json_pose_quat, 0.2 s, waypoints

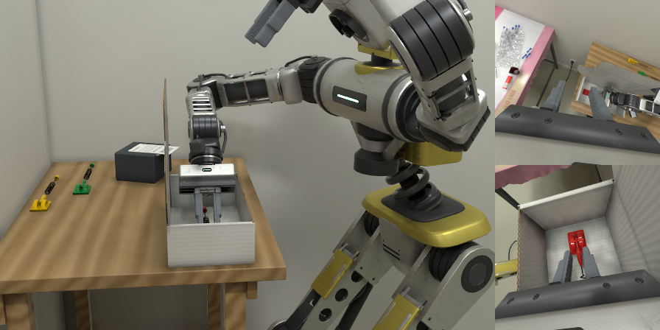R 392 -35 40, 18 62 -77, 96 -28 0, 21. L 361 118 411, 61 -8 -79, -14 -99 0, 45. Base. Camera 747 964 485, -38 -88 -29, -92 40 1
{"right": {"position": [0.392, -0.035, 0.040], "rotation": [0.204, -0.753, -0.562, -0.275], "gripper": 0.021}, "left": {"position": [0.361, 0.118, 0.411], "rotation": [0.022, 0.943, -0.066, 0.325], "gripper": 0.045}, "base": [0.000, 0.000, 0.000]}

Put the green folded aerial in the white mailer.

{"right": {"position": [0.388, -0.040, 0.082], "rotation": [0.205, -0.752, -0.564, -0.273]}, "left": {"rotation": [0.024, 0.943, -0.067, 0.326]}}
